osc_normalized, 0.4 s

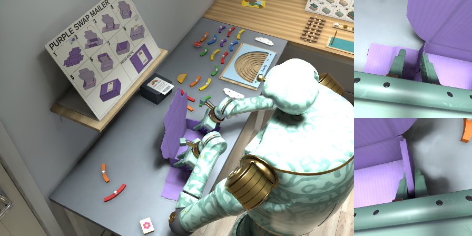R 493 -108 31, 57 23 -79, 37 -93 0, 9. L 406 128 101, 60 23 -77, 36 -93 0, 30. Base. Camera -126 763 1272, 43 -51 -74, -77 -64 -1

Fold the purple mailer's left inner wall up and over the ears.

[0.000, 0.000, 0.000, 0.000, 0.000, 0.000, 0.88, -0.015, 0.015, 0.003, -0.025, 0.054, 0.007, 0.45, 0.000, 0.000, 0.000]
